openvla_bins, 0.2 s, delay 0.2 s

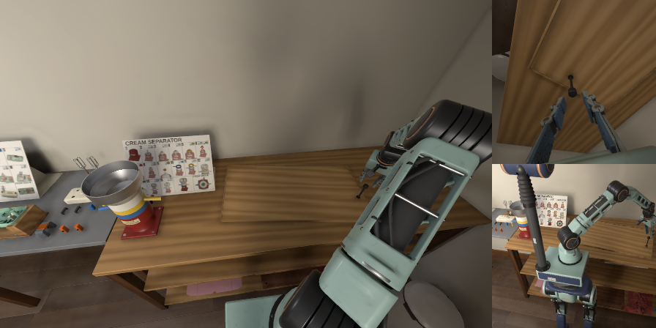R 571 78 824, 22 53 82, -75 -44 49, 40. Base. Camera 760, 0 -74 -67

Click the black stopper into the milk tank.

128 135 134 128 128 128 74 128 128 128
